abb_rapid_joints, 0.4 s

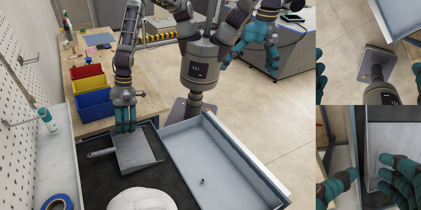R joints 4 55 -3 73 -26 33 -32, 941 -258 1011, 33 2 -94, 68 69 25, 46, tips 0 -39 232, 37 36 234, 0 36 234, -37 36 234. L joints -20 8 -22 115 -20 59 116, 539 290 1266, 0 0 -100, 29 -96 0, 202, tips 0 120 232, 37 -117 234, 0 -117 234, -37 -117 234. Torso joints 222. Camera 1485 149 1741, -70 -26 -66, -35 94 0
T_ROB_R: MoveAbsJ [3.6,55.1,-2.7,72.6,-25.8,33.1,-32.5], vmax, fine, tool0;
T_ROB_R: g_MoveTo 46.2;
T_ROB_R: Set_thumb [0.0,-38.7,231.7];
T_ROB_R: Set_index [36.8,36.2,234.3];
T_ROB_R: Set_middle [0.0,35.8,234.3];
T_ROB_R: Set_ring [-36.8,36.0,234.4];
T_ROB_L: MoveAbsJ [-20.2,8.2,-22.1,114.6,-20.1,58.6,115.7], vmax, fine, tool0;
T_ROB_L: g_MoveTo 201.7;
T_ROB_L: Set_thumb [0.0,119.6,231.8];
T_ROB_L: Set_index [36.8,-116.9,234.5];
T_ROB_L: Set_middle [0.0,-116.9,234.5];
T_ROB_L: Set_ring [-36.8,-116.9,234.5];
Set_torso [222.3];

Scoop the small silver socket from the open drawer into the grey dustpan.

T_ROB_R: MoveAbsJ [2.8,52.7,-2.6,73.3,-25.7,34.8,-32.4], vmax, fine, tool0;
T_ROB_R: g_MoveTo 46.7;
T_ROB_R: Set_thumb [0.0,-38.4,231.5];
T_ROB_R: Set_index [36.9,36.2,234.1];
T_ROB_R: Set_middle [0.0,35.5,234.2];
T_ROB_R: Set_ring [-36.9,35.3,234.6];
